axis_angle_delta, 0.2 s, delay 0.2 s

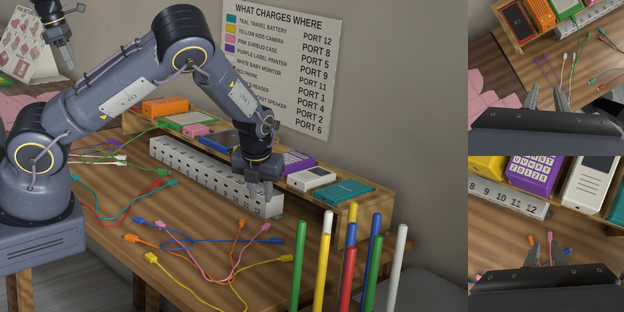R 540 -306 97, 34 16 -93, 44 -90 0, 26. L 450 437 263, 28 -20 -94, -58 -81 0, 30. Base. Camera -403 -1260 696, 62 70 -35, 76 -65 5

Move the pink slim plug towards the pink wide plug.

right position: 0.2 -0.8 -2.9; rotation: 0.00 0.02 -1.00 3.5
left position: 0.0 0.0 -0.1; rotation: -0.70 0.71 -0.02 0.1
base: 0.0 0.0 0.0
